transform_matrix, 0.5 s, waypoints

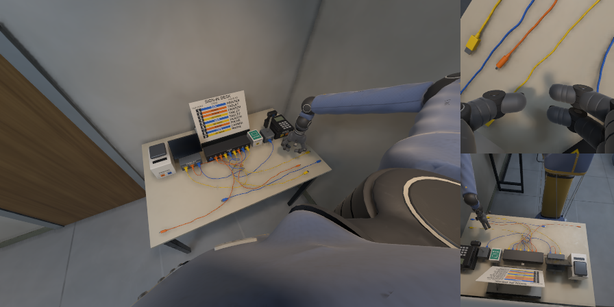R 579 -685 108, -2 -6 -100, 76 64 -5, 26, tips 0 -25 159, 15 24 160, -15 23 160. Base. Camera 125 -40 938, 57 -23 -79, -38 -92 0
matrix: -0.646 0.763 -0.016 0.579 0.763 0.644 -0.063 -0.685 -0.038 -0.053 -0.998 0.108; gripper: 0.026; thumb: 0.000 -0.025 0.159; index: 0.015 0.024 0.160; middle: -0.015 0.023 0.160
base: 0.000 0.000 0.000

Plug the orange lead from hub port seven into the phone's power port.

matrix: -0.132 0.986 -0.098 0.506 0.990 0.127 -0.055 -0.706 -0.041 -0.104 -0.994 0.066
